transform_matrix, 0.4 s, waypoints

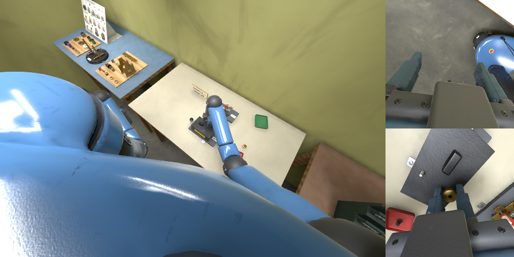R 493 73 107, 0 0 -100, 88 48 0, 24. L 300 596 123, 0 0 -100, 0 -100 0, 94. Base. Camera 87 23 855, 40 16 -90, 38 -93 0
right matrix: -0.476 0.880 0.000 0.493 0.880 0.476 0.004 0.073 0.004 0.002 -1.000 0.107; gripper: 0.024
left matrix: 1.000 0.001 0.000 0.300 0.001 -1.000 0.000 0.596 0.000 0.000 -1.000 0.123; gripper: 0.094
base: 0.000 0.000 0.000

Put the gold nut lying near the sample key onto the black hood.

right matrix: -0.476 0.880 0.000 0.493 0.880 0.476 0.005 0.073 0.004 0.002 -1.000 0.098; gripper: 0.000
